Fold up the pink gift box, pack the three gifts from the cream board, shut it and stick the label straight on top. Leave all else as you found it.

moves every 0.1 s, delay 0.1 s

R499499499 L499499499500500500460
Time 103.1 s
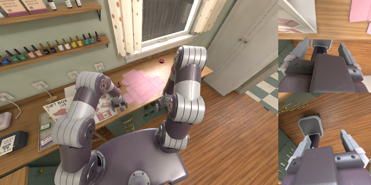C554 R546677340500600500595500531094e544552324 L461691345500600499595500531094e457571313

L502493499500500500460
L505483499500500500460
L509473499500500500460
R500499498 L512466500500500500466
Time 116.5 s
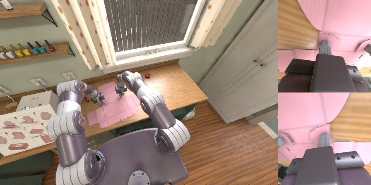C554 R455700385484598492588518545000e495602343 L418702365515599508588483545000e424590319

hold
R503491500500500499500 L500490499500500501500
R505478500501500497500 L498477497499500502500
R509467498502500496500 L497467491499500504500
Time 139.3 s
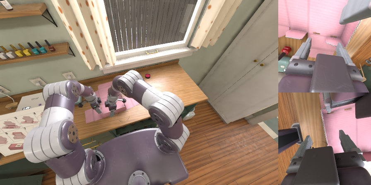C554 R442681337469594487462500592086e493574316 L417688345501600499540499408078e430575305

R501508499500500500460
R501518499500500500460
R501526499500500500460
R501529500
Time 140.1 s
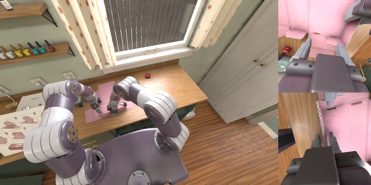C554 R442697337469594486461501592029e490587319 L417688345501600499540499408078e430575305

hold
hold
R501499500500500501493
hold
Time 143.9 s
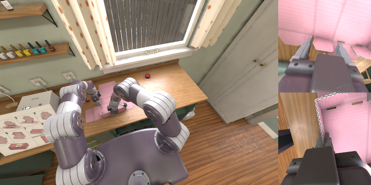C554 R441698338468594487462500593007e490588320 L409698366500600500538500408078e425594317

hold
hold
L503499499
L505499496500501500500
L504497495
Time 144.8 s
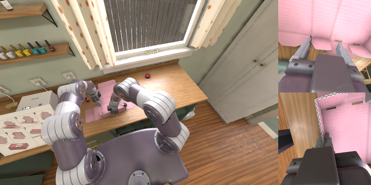C554 R441698338468594487462500592007e490588320 L410695364499600501538501407079e426590315

L505493489
L506493486
L506493483
L507493481
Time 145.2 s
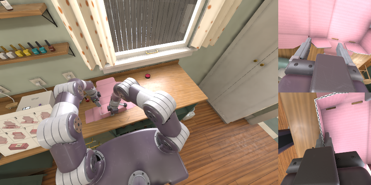C554 R441698338468594487462500592007e490588319 L412691361499600502537502407080e427585313

L508494478
L510497474
L511499472
L510503474
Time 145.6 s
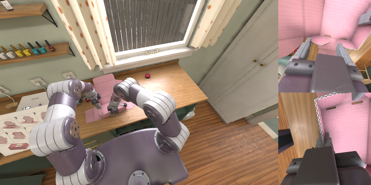C554 R441699338468594487462500592007e490588320 L414687354499600503537503407079e429578309

L509506477
L507507480
L506507484
L504505491
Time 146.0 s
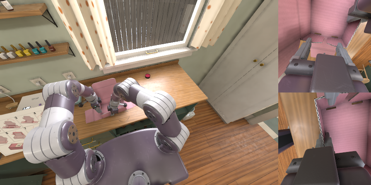C554 R441698338468594487462500592007e490588320 L418688346499600502537502407078e430574305

hold
hold
L501504496
hold
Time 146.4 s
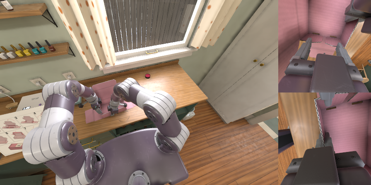C554 R441698338468594487462500592007e490588320 L418688345499600501537501407077e431574305

hold
hold
R500500500500500500500
hold
hold
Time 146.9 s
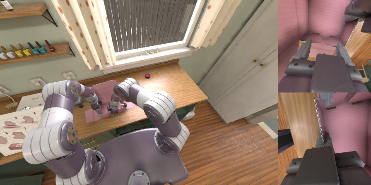C554 R441698338468594487462499592007e490588320 L418688344500600501537501407078e431574304

hold
R500499499
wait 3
R500499500500500500513
hold
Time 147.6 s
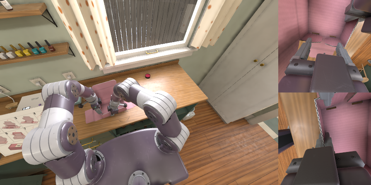C554 R441698337468594487462499592007e490588319 L418688344500600501537501407078e431574304

R501500499
hold
R501499500
R502495500500500499500 L501505499
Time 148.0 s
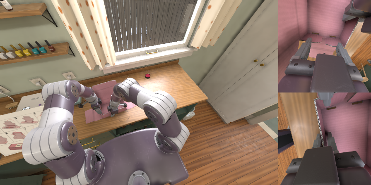C554 R441698337468594487462499592020e490588319 L418688344500600500537500407078e431574304

R504489500499501499500 L501506499
R506478500499502499500 L501508499
R507469501500502498500 L501509499
R507470501500502497500 L501510498
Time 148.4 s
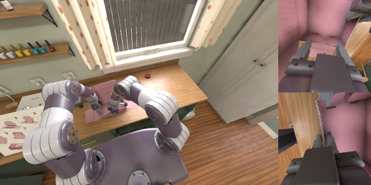C554 R443693338469594487463501593020e491583319 L418688344500600500537500407077e431574305

R508475502500503497500
R511483505499506497500
R516491507499509497500
R522497511499512496500
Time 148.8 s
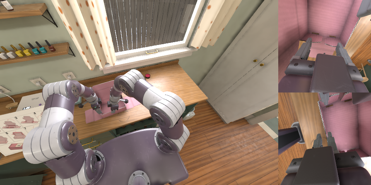C554 R447682339472595489469502595020e495573317 L418688344500600500537500407077e430574305

R527499513498515494500
R530499515498517494500
R531499515498518494500
R530499515498518493500
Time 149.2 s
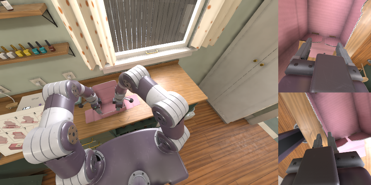C554 R458681344476597492490506599020e499569319 L418688344500600500537500407077e430574305

R531499514499517493500
R531499514499517494500
R530499515498517494500
R529501515498517494500
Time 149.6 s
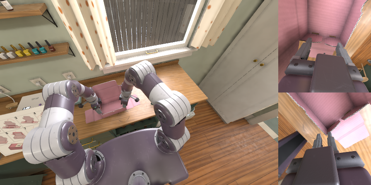C554 R472680351483598495518508598020e505567323 L418688344499600500537500407077e430574305

R528503514499518494500
R525505513500518494500
R523506514500518495500
R522508514500518496500
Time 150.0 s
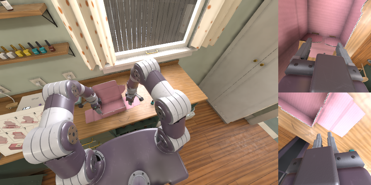C554 R484682357490599497544507590020e509567327 L418688344499600500537500407077e430574305

R521509513500518497500
R520510513500519497500
R520509513501518497500
R520509513501518496500
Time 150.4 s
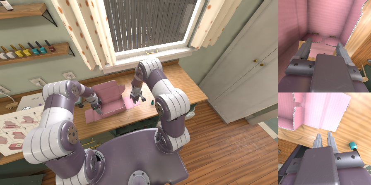C554 R494686363494600498568505573020e513569331 L418688344499600500537500407077e430574305

R521509513500518496500
R519509512500517497500
R516508510500514498500
R510505506501509498500
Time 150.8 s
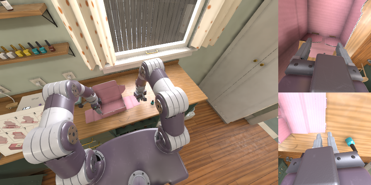C554 R503690368498600499585502553020e516573336 L418688344499600500537500407077e430574305

hold
hold
hold
hold
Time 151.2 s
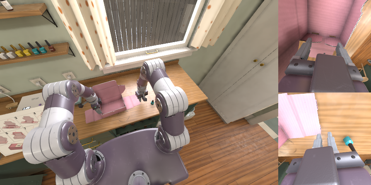C554 R506691370500600500589500545020e517574337 L418688344499600500537500407077e430574305

hold
R499500501
R498500501
hold
hold
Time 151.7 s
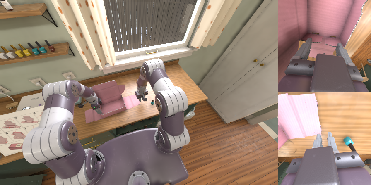C554 R505691370500600500589500546020e517574337 L418688344499600500537500407077e430574305

hold
R502506503499503500493 L501510499500500499494
R503513505499506500500 L501511499
R503517505500506500495
R502517503501504500500 L501510499500500500500
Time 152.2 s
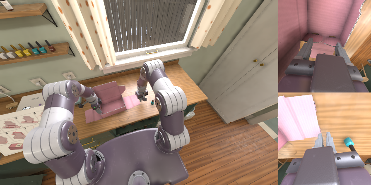C554 R506694371500600499591500542013e517577339 L418688344500600500537500407071e430574305

R500515501500502500497
R499512500
R499508500
R499506500
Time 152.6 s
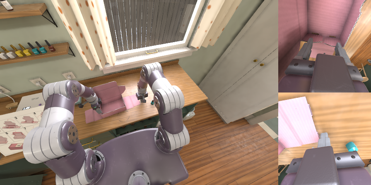C554 R506701372500600499593500538000e517583341 L418688344500600500537500407071e430574305

R500504500
hold
hold
R497502499500500500500
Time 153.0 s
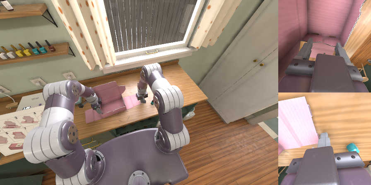C554 R506702372500600500592500538000e517584342 L418688344500600500537500407071e430574305

R494501498
R493501497
R494500497
R496497498
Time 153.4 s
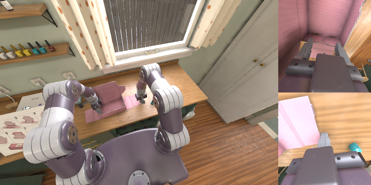C554 R504702371500600500593500538000e515583341 L418688344500600500537500407071e430574305

R497494499499500501500
R497492499498500505500
R498491499496500509500
R498492499494500513500
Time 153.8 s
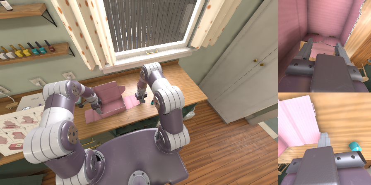C554 R504699371495600498592505538000e516582341 L418688344499600500537500407071e430574305

R497493499493500515500
R497493499493501516500
R496494499494501516500
R495495499494500515500
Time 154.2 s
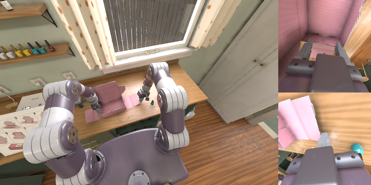C554 R503696371472595488588530535000e524582342 L418688344499600500537500407071e430574305

R494495498494500514500
R491497496496500512500
R486499494497500508500
R480500492497500505500
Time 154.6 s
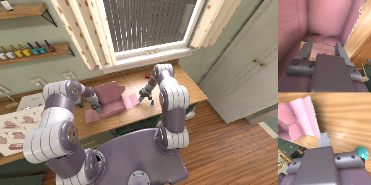C554 R500694370454587482580549533000e530586344 L418688344499600500537500407071e430574305

R478499491498500503500
R481498492 L500510498
R484495493
R486488494
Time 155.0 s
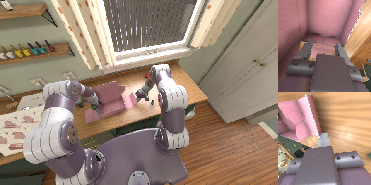C554 R493693367451585480579553532000e527586343 L418688344500600500537500407071e430574305

R485482494
R483481493500500499500
R481482492500500498500
R480484492500500498500
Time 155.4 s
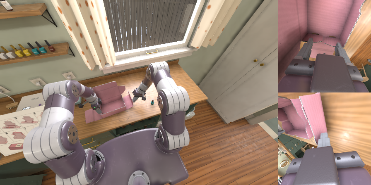C554 R486685364452585480579552532000e523580340 L418688344500600500537500407071e430574305

R483489494501500499500
R490494497
R496498499
hold
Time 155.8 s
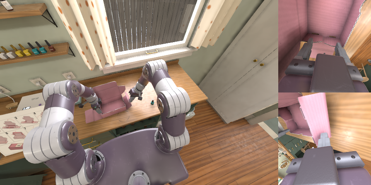C554 R481681362453586481580550533000e519575336 L418688344500600500537500407071e430574305

hold
R493504498499500500540 L500508498
R487507496499500501540 L500507498
R483507494499500502540
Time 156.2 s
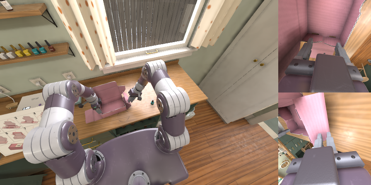C554 R479682361453586480580551532031e519575336 L418688344500600500537500407071e430574305

R480506492
R480504492500500501500
R482503493
R490502495
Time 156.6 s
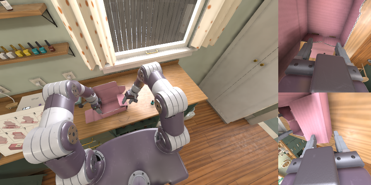C554 R471684358451585480578553532056e514578335 L418688344500600500537500407071e430574305

hold
hold
R499503499500500500467
R499506499500499499500
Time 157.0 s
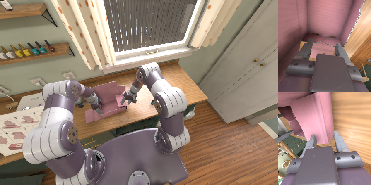C554 R469685357450584480578553532056e513578335 L418688344500600500537500407071e430574305

R499508499501499497500
R498509499502500494500
R498512498504500490500
R498516498505500487500
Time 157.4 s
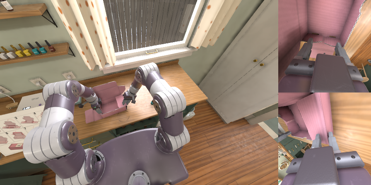C554 R469686358455587482581549533026e511579335 L418688344500600500537500407071e430574305

R498519498505500486500
R498521498504500486500
R499501502499500500500 L499501502
R499502502498500505500
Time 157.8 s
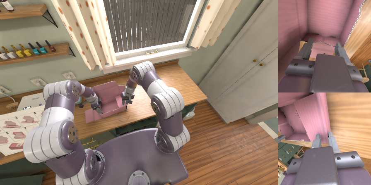C554 R469686358468594487587535536025e506575334 L418688345500600500537501407070e430575306

hold
R500502499501500499503
hold
R500500499500500499500
